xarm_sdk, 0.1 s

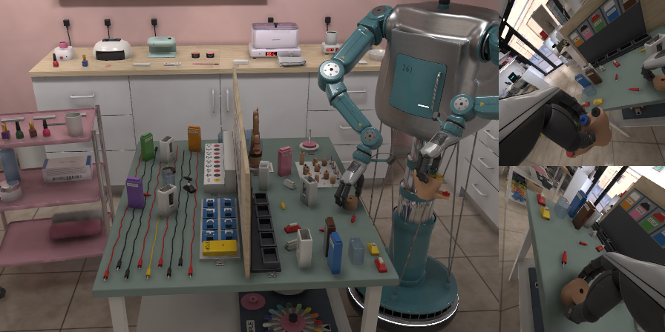R 430 17 26, 0 0 -100, 100 5 0, 55, tips 15 12 124, 21 82 125, 4 82 125. L 377 253 203, 0 0 -100, -100 0 0, 25, tips 15 -25 124, 21 -64 125, 4 -65 125. Base. Camera 1626 1001 921, -55 -70 -45, -79 61 0
right.set_servo_cartesian([429.9, 17.4, 26.4, 179.9, -0.1, 93.1])
right.set_gripper_position(490)
right.move_thumb(15.1, 11.9, 124.1)
right.move_index(21.1, 82.1, 125.4)
right.move_middle(3.9, 82.4, 125.1)
left.set_servo_cartesian([377.0, 252.7, 202.5, -179.9, 0.0, -90.1])
left.set_gripper_position(217)
left.move_thumb(14.6, -24.8, 124.0)
left.move_index(21.2, -64.1, 125.0)
left.move_middle(4.0, -64.7, 124.7)
base.move(0.0, 0.0, 0.0)

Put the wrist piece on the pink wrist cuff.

right.set_servo_cartesian([429.9, 17.4, 26.6, 179.9, -0.1, 93.1])
right.set_gripper_position(403)
right.move_thumb(15.1, 16.9, 124.1)
right.move_index(21.1, 77.1, 125.4)
right.move_middle(3.9, 77.4, 125.1)
left.set_servo_cartesian([376.9, 252.7, 203.2, -179.9, 0.1, -90.1])
left.set_gripper_position(88)
left.move_thumb(16.8, -44.7, 118.1)
left.move_index(20.7, -51.0, 120.5)
left.move_middle(4.5, -56.7, 121.3)
